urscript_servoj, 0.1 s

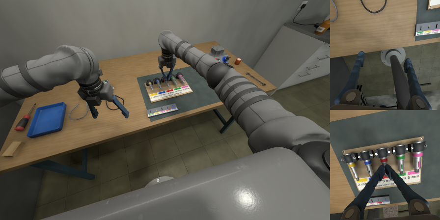R joints 75 16 -64 46 98 -111 57, 721 -200 76, 7 -2 -100, 8 -100 2, 1. L joints 87 40 -83 118 129 -117 103, 440 135 161, 0 0 -100, -25 -97 0, 124. Camera 91 -19 596, 58 -15 -80, -26 -97 0
servoj([1.3048, 0.2743, -1.1212, 0.7951, 1.7091, -1.9411, 0.9947]) # right
rq_move(253) # right
servoj([1.5106, 0.6973, -1.4515, 2.0607, 2.2538, -2.0462, 1.7979]) # left
rq_move(0) # left

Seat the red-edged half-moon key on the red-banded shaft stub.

servoj([1.2930, 0.2727, -1.1233, 0.7914, 1.6839, -1.9125, 0.9795]) # right
rq_move(255) # right
